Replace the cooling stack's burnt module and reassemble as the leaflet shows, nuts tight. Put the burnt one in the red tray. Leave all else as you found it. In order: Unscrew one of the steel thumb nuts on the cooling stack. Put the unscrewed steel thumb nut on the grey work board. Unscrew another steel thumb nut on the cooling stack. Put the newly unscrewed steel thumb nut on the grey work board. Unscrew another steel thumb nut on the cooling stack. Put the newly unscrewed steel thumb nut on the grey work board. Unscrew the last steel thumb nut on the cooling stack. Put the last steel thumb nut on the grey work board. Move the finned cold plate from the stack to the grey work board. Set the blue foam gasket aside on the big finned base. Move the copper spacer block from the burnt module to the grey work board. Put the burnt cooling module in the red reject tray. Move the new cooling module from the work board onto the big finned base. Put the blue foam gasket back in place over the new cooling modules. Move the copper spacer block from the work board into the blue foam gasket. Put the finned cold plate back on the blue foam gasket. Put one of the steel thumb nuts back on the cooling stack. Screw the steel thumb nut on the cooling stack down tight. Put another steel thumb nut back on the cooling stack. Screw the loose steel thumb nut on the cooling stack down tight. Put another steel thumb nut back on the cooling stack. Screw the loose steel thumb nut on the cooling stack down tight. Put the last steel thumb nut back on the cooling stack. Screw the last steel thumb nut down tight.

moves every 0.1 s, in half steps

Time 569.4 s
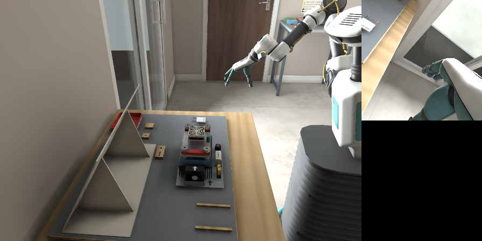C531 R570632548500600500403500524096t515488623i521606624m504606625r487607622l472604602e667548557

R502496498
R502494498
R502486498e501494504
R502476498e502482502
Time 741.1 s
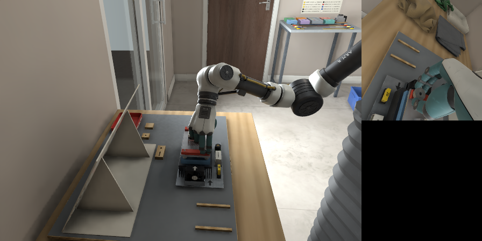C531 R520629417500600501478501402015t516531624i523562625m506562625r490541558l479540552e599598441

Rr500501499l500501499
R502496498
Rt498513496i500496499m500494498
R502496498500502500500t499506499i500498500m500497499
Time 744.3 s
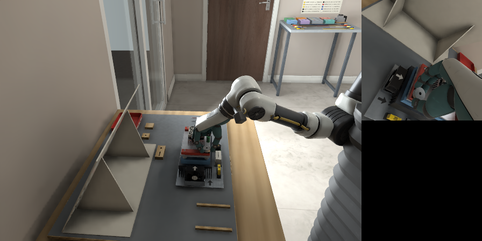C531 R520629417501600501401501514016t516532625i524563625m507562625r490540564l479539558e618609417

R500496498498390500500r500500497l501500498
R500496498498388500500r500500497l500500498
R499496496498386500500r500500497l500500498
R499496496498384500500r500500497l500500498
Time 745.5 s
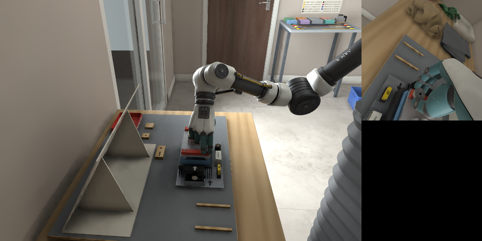C531 R520629417500600500484500401015t515532625i524562625m506562625r490541557l478541552e598597441

R502496498500522500500t500498500i500502500m499501500r501499501l500499501
R502496498500558500500t501496500i500504500m500504500
R502498498500586500500
R504498497500596500500
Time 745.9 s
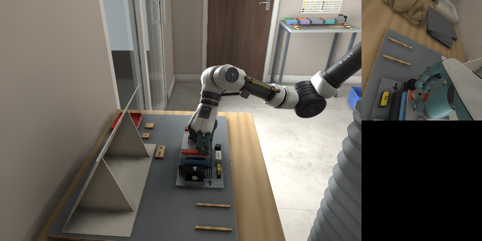C531 R520629417500600500451500413022t516527625i524565625m506565625r491540558l478540553e605602441

R504496497500598500500i500499500
R502496498502596500500t499500500i500499500r500500502l500500502
R502498498502598502500i500500501r499500504l500500503
R500498498502596502500r499499504l500499503
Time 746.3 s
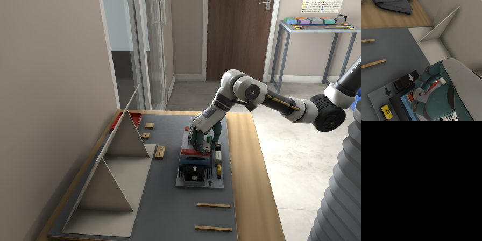C531 R520629417500600499406500465023t515527625i524565625m506566625r491540560l478540554e616608429

R502498498502598500500i500501500l500500502
R502496498502598500500r500500502l500500502
R502498498502598500500r500500502l501500502
R502498498504598499500r500500502
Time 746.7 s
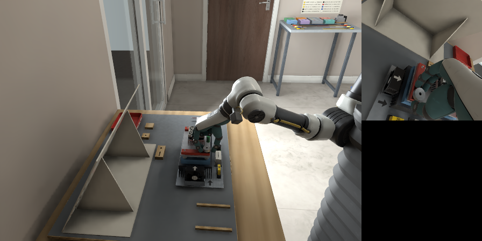C531 R520629417500600499406501534024t515527625i524566625m506566625r490539563l478540557e618608410

R502496498504578499500r500500502l500500502
R502496498502544500500l500500502
Rr500501501
R502496500502502500500r500501501
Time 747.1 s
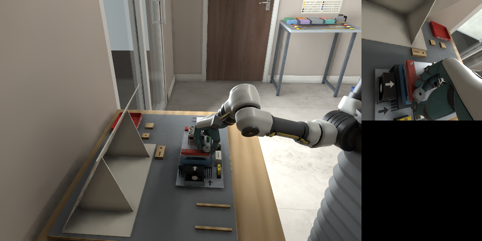C531 R520629417500600500424500565024t515527625i524566625m506566625r490539565l478539559e615606403

hold
hold
R502498498500498500500t500507499i500496500m501495500
R502498498500496500500
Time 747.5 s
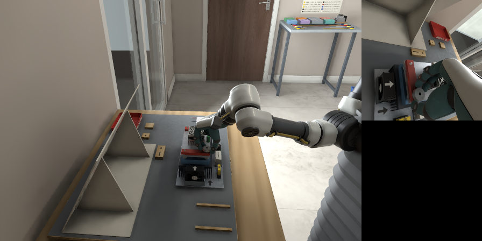C531 R520629417500600500424500565022t515528625i524565625m506565625r490540566l478539560e615606403

R502498498500494500500i500495500m500495500
R502496500500488500500t500503499i499500500m500499499
R502498500500452500500t500508498i499498499m500496498r500500499l501500499
R502498500500412500500t501513496i499496498m500494497r500500497l501500497
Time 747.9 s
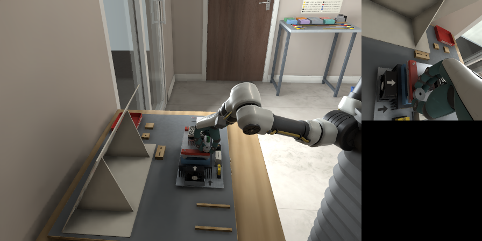C531 R520629417501600500415501552017t516530624i523563625m506562625r490540566l479539559e616607406

R502496500500392500500t501515495i500494498m500493497
R502496500498388502500t500515496r500500497
R500496500498390502500t499514496r500500497l500500498
R500496498498388500500l500500498
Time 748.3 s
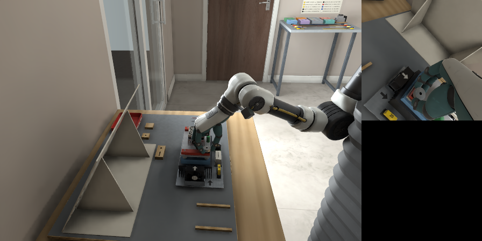C531 R520629417500600500401500487016t517531624i524562625m507562625r490540563l479540557e617609425

R500496498500388500500r500500497l500500498
R500496498498386500500r500500497l500501498
R500496498498384498500
R500496498498386498500r500501497l500501498
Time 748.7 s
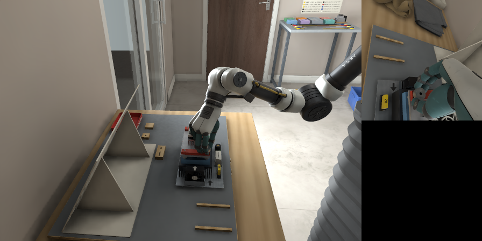C531 R520629417500600501450501414015t516531624i524562625m507562625r490540559l479540554e606602441

R501494496498420500500
R501494496498466500500
R501494496498492500500r499501499l500501498
hold
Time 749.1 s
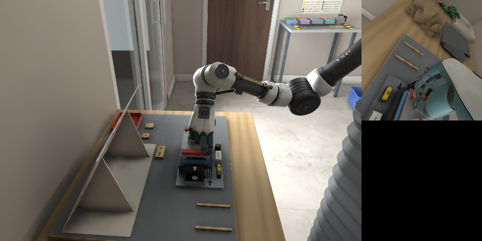C531 R520629417500600501483501401016t516531624i524561625m507562625r490541557l478541552e598597441

hold
R502496498500502500500t499512496i499496499m499494498r500501500
R502496498500510500500t499505499i500499500m500498500
R502496498500542500500t500499500i500501500m500501500r500499500
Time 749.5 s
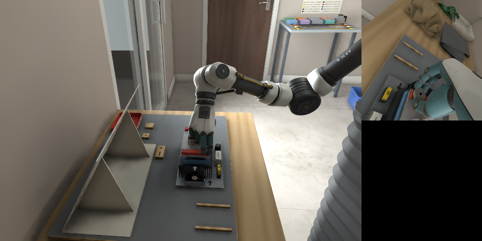C531 R520629417500600500481500402016t516531624i524561625m506562625r490542556l478542551e599598441

R500496498500576500500t500497500i500503500m500503500r500499500l500500501
R502498498500594500500
R504496497500598500500
R504496497500598500500r500500501
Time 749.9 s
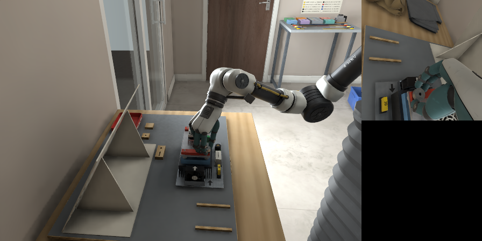C531 R520629417500600500428500430022t516528624i524564625m506565625r490541557l478542552e610605438

R502498498502596500500
R502498498502596500500m500501500r500500503l501498502
R502498498502598500500i500501500r500500504l500499503
R502498498502598500500l501498505
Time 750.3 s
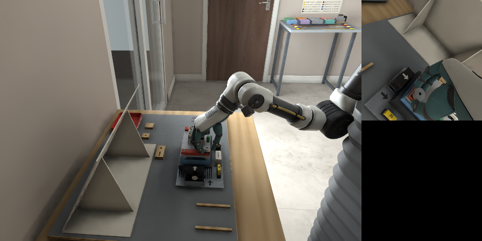C531 R520629417500600499401500484022t516528624i524564625m506565625r490541558l478541553e618609421

R502498498502596500500t499500500r500499506
R501498496504598499500l500500503
R501498496504590499500r500500504l500500502
R501496496502558500500l500500502
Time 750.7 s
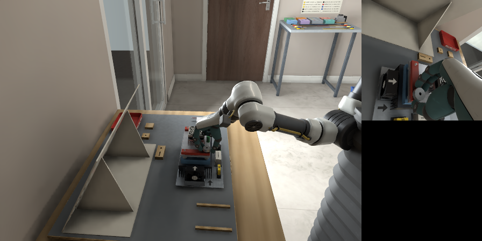C531 R520629417500600499418500557023t515528624i524565625m506566625r490540565l478540558e616607405

R500496498502524500500
R502498500
hold
hold
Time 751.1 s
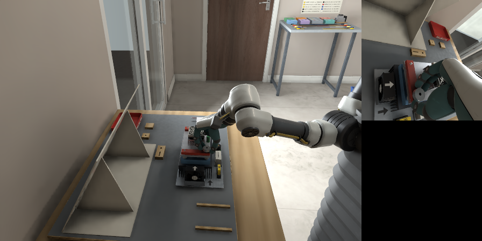C531 R520629417500600500424500565023t515528624i524565625m506566625r490540566l478540559e615606403

hold
hold
R502498498
R502498498
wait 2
R502496498500498500500t500505500i500497500m500495500
R502496498500496500500
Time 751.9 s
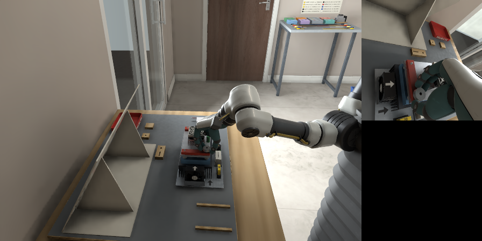C531 R520629417500600500424500565021t515529624i524565625m506565625r490540566l478540559e615606403

R502496500500494500500i500496500m500495500
R502496500500488500500t500499500i500496501m500500499
R502498500500452500500t500505499i499500500m500497499
R502498500500412500500t501511497i499498499m500495498r500500498l501500499
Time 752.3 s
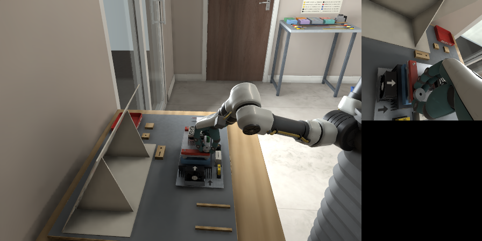C531 R520629417501600500415501552018t515530625i524562626m506563625r490540566l478540559e616607405

R502496500500390502500t501515496i499497498m499493498r500500497l501500497
R502496500498390502500t500515495i499495498m499493497
R502496498498390500500r500500497
R500496498500390500500r500500497l501501498
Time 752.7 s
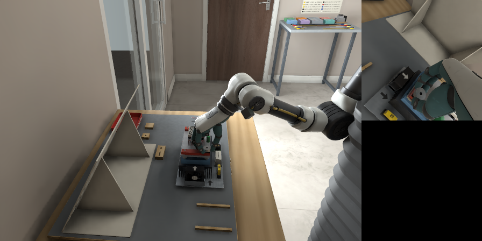C531 R520630417500600500403500477015t517532624i523562625m506562625r490540563l479540556e617609425

R500496498500386500500t498513496m500493497l501501498
R500496498498386500500r500500497l500500498
R500494498498386498500t497513496i500496499l500500498
R500494498498388498500
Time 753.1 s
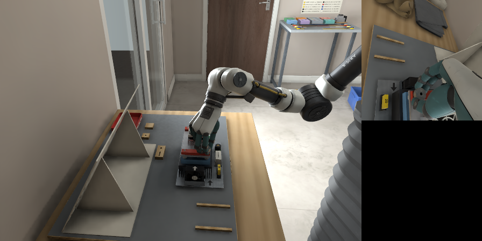C531 R520630417500600501451501413015t517532624i523561625m506562625r490540560l479540554e605602440

R499494496498422498500r500501497l500501498
R499494496498466500500
R501494496498492500500
hold
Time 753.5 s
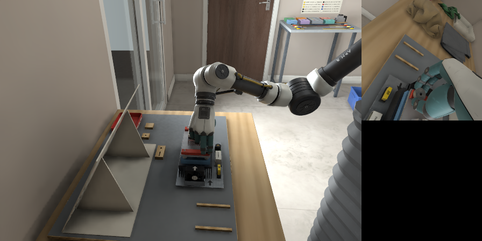C531 R520629417500600500484500401015t516531624i524561625m506562625r490541557l478541552e598597441

Rt497514496i499497499r499501499l500501499
Rt497512496m500495498r500501499
R499496496500502500500t499505499i500499500m500498500
R499496496500508500500t500499500i500501500m500501500r500499501l500499501
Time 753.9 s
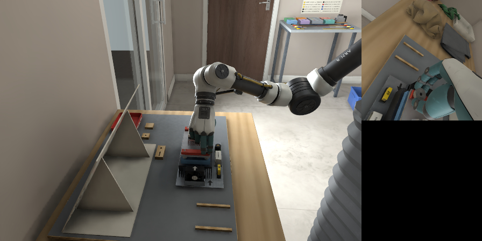C531 R520629417500600500484500401015t516531624i523561625m506562625r490542556l478542551e598597441

R500496498500536500500t500498500i500503500m500503500r500499501
R500496498502570500500t500498500i500503500
R502496498502590500500
R504496497500598500500
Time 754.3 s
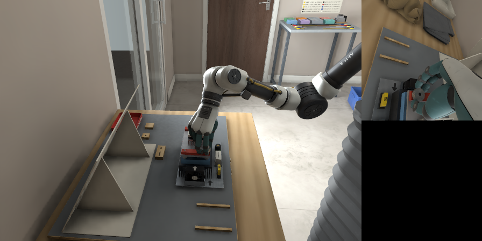C531 R519629417500600501445501416022t516528625i524564625m506565625r490541557l478541552e606602440

R504498497500600500500
R502498498500598500500t500501499i500499500
R502498498500596500500i500501500r500500502l501500502
R502498498502598500500t499500500m500501500r500499504l500500503
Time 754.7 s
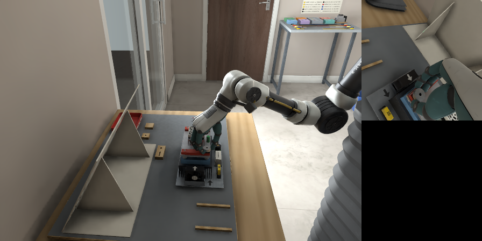C531 R520629417500600499404500472021t516528624i524564625m506565625r490541558l478541552e616609427

R502498498502598500500
R502498498502598500500
R502496498504598499500r500500502l500500502
R502496498504596499500i500501501m501500500r500500502
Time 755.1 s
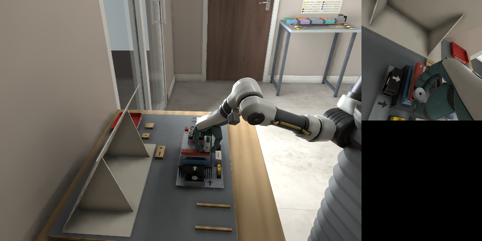C531 R520629417500600499408501540023t515528625i524565625m506566625r490540561l478541555e617608409

R499496496502566500500r500500502l501498503
R500498498502530500500r500500504l501499503
Rr500500502l500500502
Rr500500502l500500501
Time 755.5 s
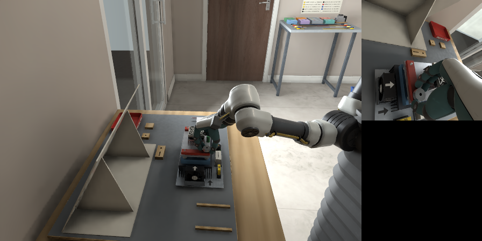C531 R520629417500600500424500565023t515528625i524566626m507566625r490540565l478540559e615606403

R504496497t500501500i500495500m500497500l500499501
R503496495500498500500i500494500m500495500l501499501
R502496498500496500500
R502498498500496500500t500503499i500498499m499500500
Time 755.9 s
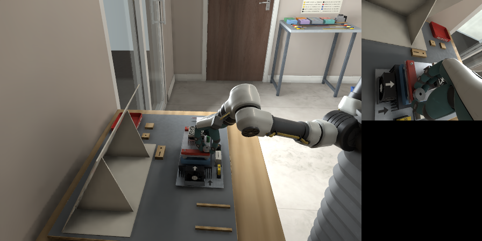C531 R520629417500600500423500564019t515528625i524562626m507563625r490540566l479539560e615606403

R504498497500492500500t500508498i499496498m500498499r500501499l500500499
R504498497500460500500t501513497i499494498m500496498r500500497l500500497
R502496500500418500500t501514496i499492497m500494497l501500497
R502496500500394500500r500500497
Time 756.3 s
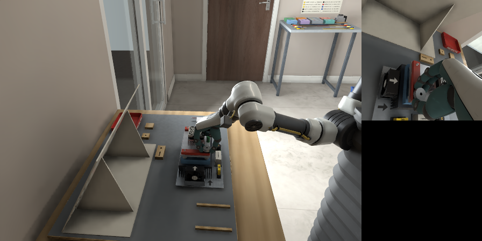C531 R520629416501600500412501548016t515531624i524562625m506562625r490540564l479539558e617608408

R502496500500390500500i499492498m500494498r500500497l501501497
R502496500498388502500
R502496500498390500500r500500497
R502496498498386500500t500513496r500500497l500500498
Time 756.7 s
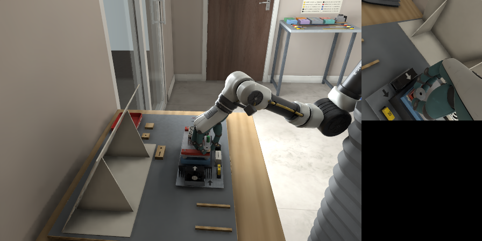C531 R520629417500600501408500462015t516531624i524561626m506562625r491540560l479540554e615608429

R500496498498386500500
R500496498498384500500r499501498l500500498
R502496498500386498500
R502494498498414498500
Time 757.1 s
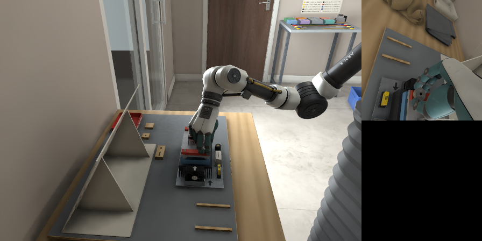C531 R520629417500600501465501406015t516531624i524560625m506561625r490540558l479540552e602600441

R502494498498456498500t499513496r500501499l500501499
R502496498
hold
Rm500496498r500501499
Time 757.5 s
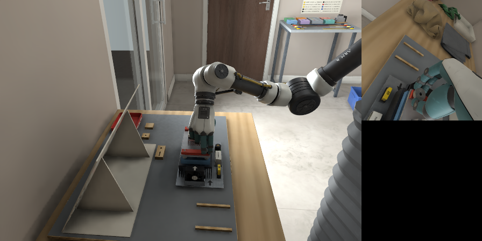C531 R520629417500600500484500401015t516531624i524560625m506561625r490541557l478541551e598597440

R502496498500502500500t499506499i499497499m500498499
R502496498500504500500t501500500i500501500m500500499r500499500
R502496498500528500500t500498500i500503500m500502500r500499501
R502496498500564500500t500498500i500503500m500503500
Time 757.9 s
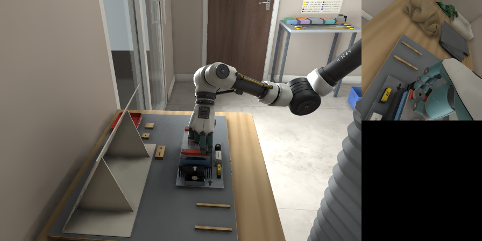C531 R520629417501600500476500403018t517528624i525562626m506562624r490541557l478541551e599598441

R502496498500588502500
R504498497500596502500
R504498497500598500500
R502498498502596500500t500501500i500503500m500501501r500500502l500500502
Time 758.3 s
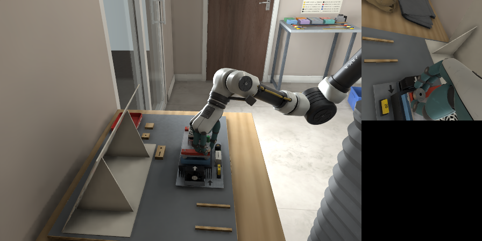C531 R520629417500600499422500438022t516527624i524564626m506564625r490541557l478541551e612606437

R502498498502598500500l500499503
R502496498502598502500t499500500r500499506
R502498500502596500500i499500500m500501500l501497503
R502498498502598500500l501498503
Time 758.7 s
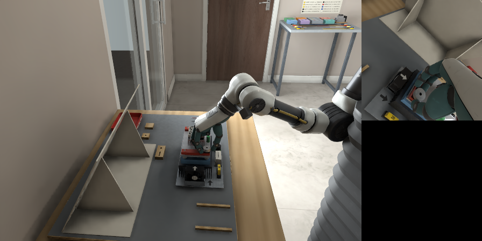C531 R520629417500600499400500503023t516528624i524566626m506565625r490540562l478540555e618609418

R502498498504596499500r500500502
R502496498504598499500r500500502l500500502
R500496498502574500500
R500496498502536500500r500500502l500500502
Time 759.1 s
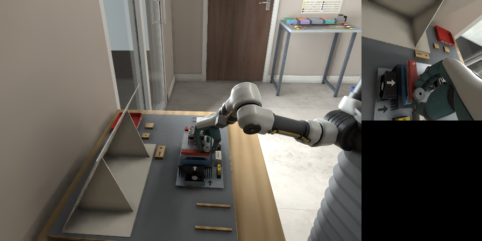C531 R520629417500600499422500562023t515528624i523566626m506566625r490540565l479538558e615606404

Rr500501501
hold
Rt500501500i500498500m500499500l500501501
R504498497500498500500t500505500i500495500m500495500
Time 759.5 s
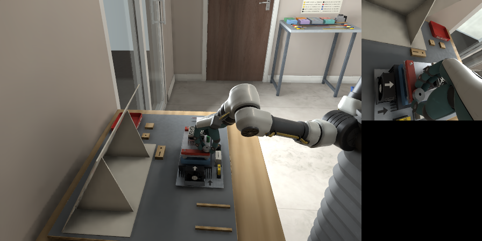C531 R520629417500600500424500565023t515528624i523566626m506566625r490540566l479538559e614606403

R503498495500496500500i500494500
R502498498500496500500t500505500m500495500
R502498498500494500500t500503499i500498499m500498499
R502498500500468500500t501509497i499496498m500496497r500500498l500500498
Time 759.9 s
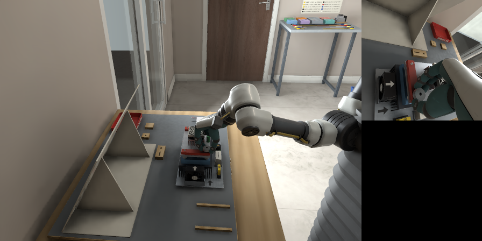C531 R520629417500600500422500563017t515530625i524561626m506563626r490540566l479539560e615606403

R504496499500426500500t501514495i499494497m499494496r500500497l501500497
R504496499500398500500i499494498
R502494500500390502500t500513496m500493498r500500497l501501497
R500492500498388502500i499493498r499500497
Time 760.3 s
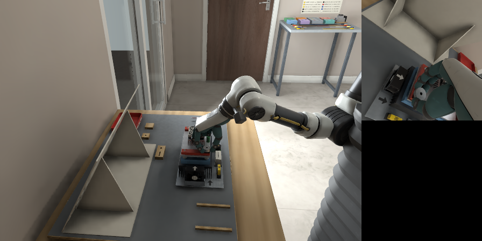C531 R520629417501600501400501504015t517532624i524561625m506563625r491540563l479539556e618609417

R500492500498388500500l500500498
R500492498498386500500t499513496r500500497l500500498
R502492498498388500500
R502492498498386500500i499494498r500501497l500501498
